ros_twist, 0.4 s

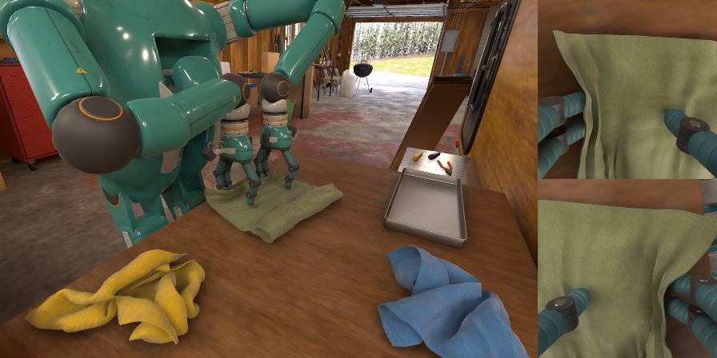R 282 -30 823, 6 0 -100, -98 17 -5, 59, tips 0 -38 145, 12 38 146, -12 38 147. L 308 102 820, 7 0 -100, 98 -17 7, 59, tips 0 39 145, 12 -38 146, -12 -38 147. Base. Camera 655 -511 1138, -47 78 -41, 85 53 3

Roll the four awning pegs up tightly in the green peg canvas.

right_twist: {linear: {x: -0.010, y: 0.003, z: 0.001}, angular: {x: 0.00, y: -0.04, z: 0.00}}
right_gripper: {position: 0.041}
right_thumb: {thumb_x: 0.000, thumb_y: 0.032, thumb_z: -0.005}
right_index: {index_x: 0.000, index_y: -0.023, index_z: -0.002}
right_middle: {middle_x: 0.000, middle_y: -0.023, middle_z: -0.002}
left_twist: {linear: {x: -0.010, y: 0.002, z: 0.001}, angular: {x: 0.00, y: -0.04, z: 0.00}}
left_gripper: {position: 0.040}
left_thumb: {thumb_x: 0.000, thumb_y: -0.030, thumb_z: -0.006}
left_index: {index_x: 0.000, index_y: 0.023, index_z: -0.003}
left_middle: {middle_x: 0.000, middle_y: 0.022, middle_z: -0.004}
cmd_vel: {linear: {x: 0.000, y: 0.000}, angular: {z: 0.000}}
